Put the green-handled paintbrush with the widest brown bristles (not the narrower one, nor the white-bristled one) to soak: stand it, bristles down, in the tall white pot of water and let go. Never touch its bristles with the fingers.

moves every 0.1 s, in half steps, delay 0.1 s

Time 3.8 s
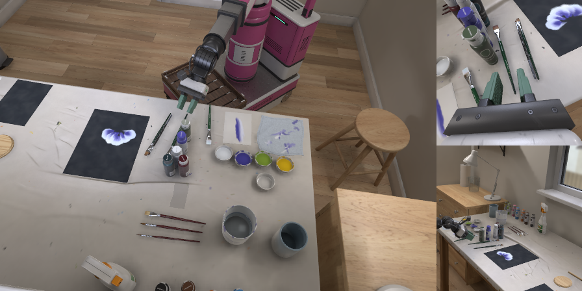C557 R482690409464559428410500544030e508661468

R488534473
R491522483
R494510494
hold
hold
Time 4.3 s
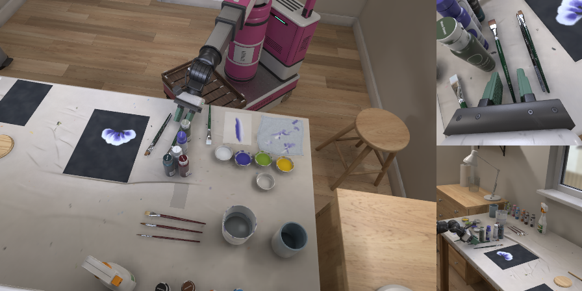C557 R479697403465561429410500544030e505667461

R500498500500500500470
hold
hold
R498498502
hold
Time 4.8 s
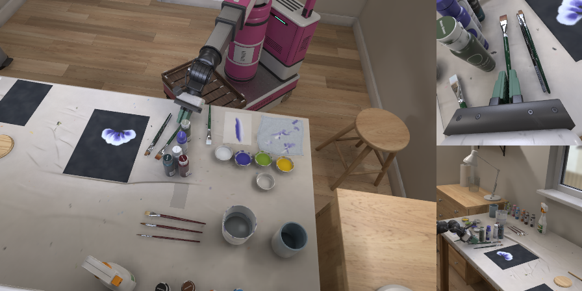C557 R479698403465561429410500544005e505667461

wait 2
R498472500500502498500
R500442500500502494500
R502414498501506486500
R504400496501510478500
R506400492502514470500
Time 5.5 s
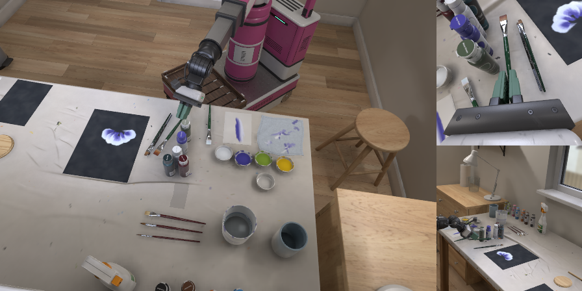C557 R479688403467564430411504546005e504657460

R509406489500516466500
R513412481500516464500
R518416475500516464500
R522422467502516464500
R527426460502516464500
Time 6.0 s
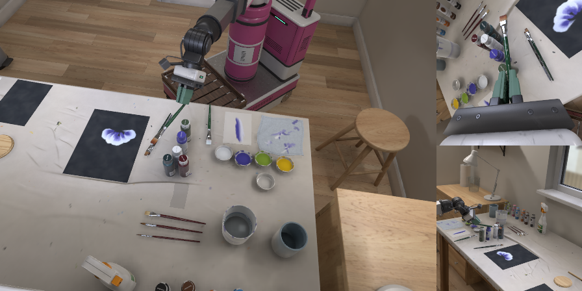C557 R483663399478573435424528558005e502632454

R533432452500514464500
R537438446500514464500
R542448440500516464500
R544452435502516464500
R544460433502516466500
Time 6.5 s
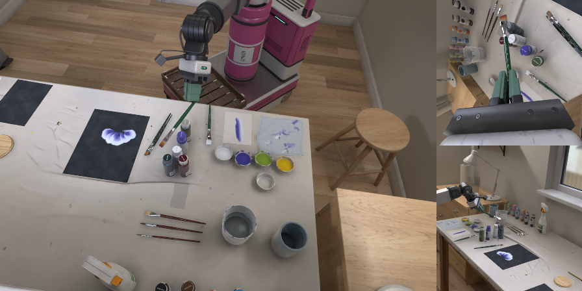C557 R492647386494579438446549568005e503615439

R544466431500516464500
R549472429500516464500
R549476429500516464500
R549478427500516464500
R549482427500516464500
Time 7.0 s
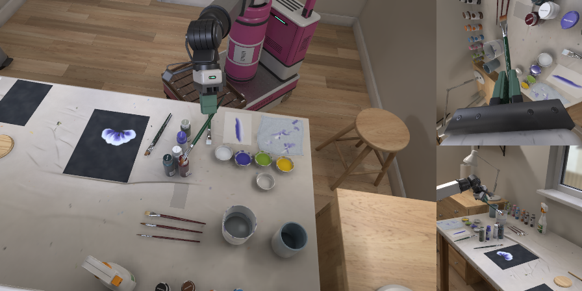C557 R505639367510579439475561575005e507607420

R549486427502514464500
R549488427502514464500
R549492425500516464500
R549496425500516464500
R549500427500516464500
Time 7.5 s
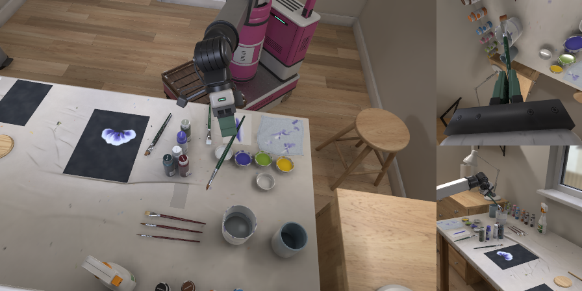C557 R518636347527574438507563577005e511606401

R547502429502516466500
R542504437502514470500
R533508448500510474500
R522508467499508482500
R511504483501504490500
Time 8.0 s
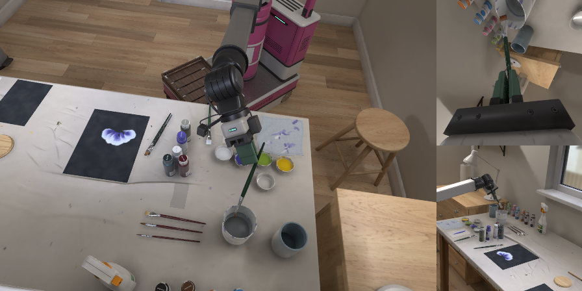C557 R530638329539565435534556576005e517611385

R504500494500502496500
R498498498
hold
hold
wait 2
R498496504
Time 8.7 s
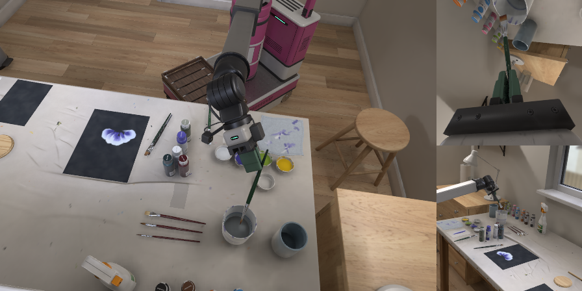C557 R532639326540563434538554575005e517613383

hold
hold
hold
R496524496
R495554492500500498500
R495574490498500498500
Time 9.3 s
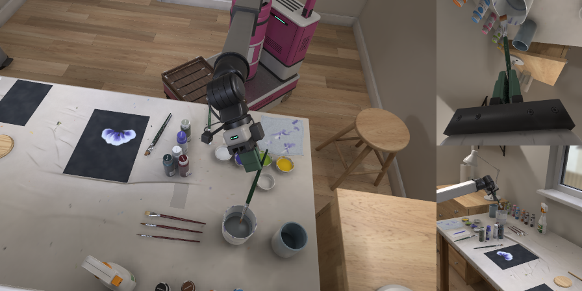C557 R532640326540563434538554575005e517615383

R495578490
R495574490
R493568490
R495550492
R496532496
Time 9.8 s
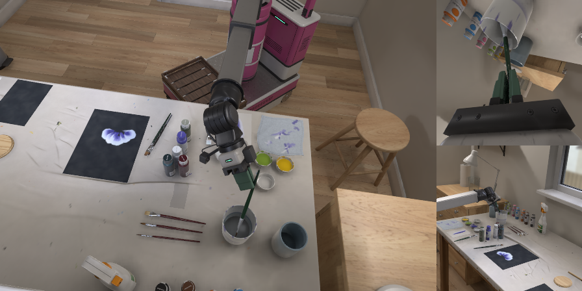C557 R531659323541562433539554574005e516633380

R498512498
hold
hold
hold
R500496502500500500527
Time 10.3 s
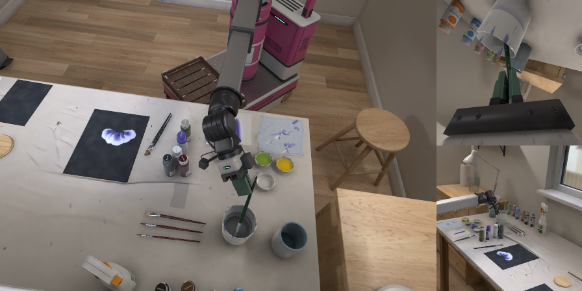C557 R530665322541562433539554574005e516637379

hold
R498498502
hold
R494488508500500500508
R487472521
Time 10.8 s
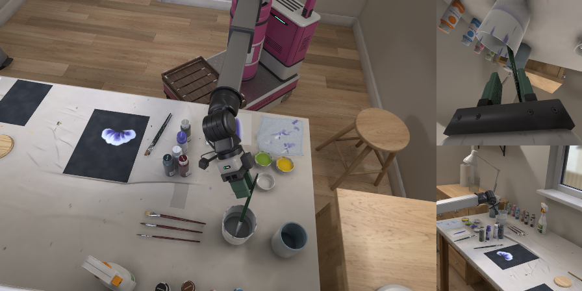C557 R530665322541562433539554574032e516637379

R478452537500500498520
R469436550
R466430556500500500534
R464430556
R469440546
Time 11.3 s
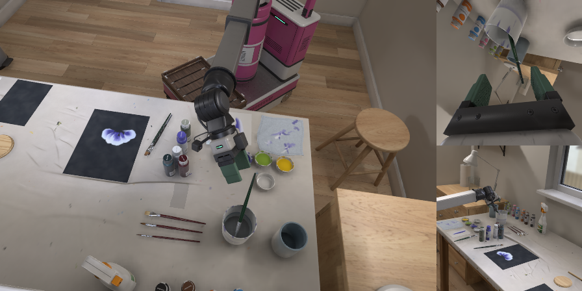C557 R525653332541562433539554574090e510627389

R478458535
R489474519
R493488510
hold
hold
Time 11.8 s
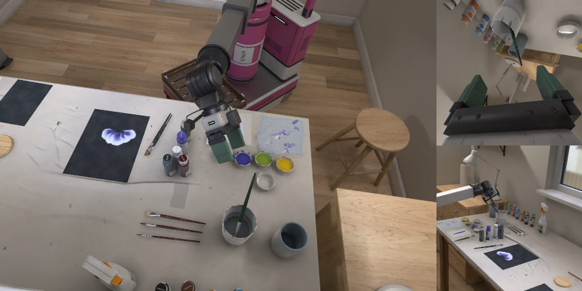C557 R520644340541563433539554575094e506618396

hold
hold
hold
hold
hold
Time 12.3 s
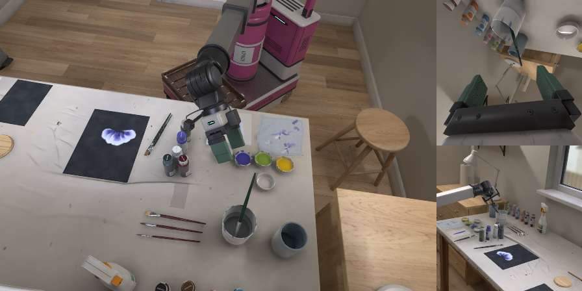C557 R520644340541562433539554574094e506618396

hold
hold
